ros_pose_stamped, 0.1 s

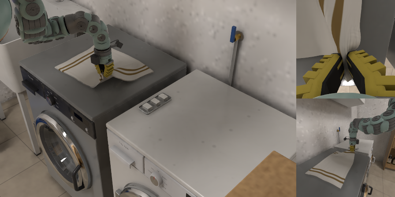R 506 -7 95, 1 1 -100, 13 -99 -1, 2. Camera -248 -1064 958, 54 57 -62, 72 -69 -1
pose: {position: {x: 0.5061, y: -0.0067, z: 0.0950}, orientation: {x: -0.998, y: -0.065, z: -0.004, w: 0.005}}
gripper: {position: 0.0023}

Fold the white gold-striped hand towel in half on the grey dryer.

pose: {position: {x: 0.5000, y: 0.0298, z: 0.1130}, orientation: {x: -0.998, y: -0.067, z: 0.000, w: 0.005}}
gripper: {position: 0.0028}
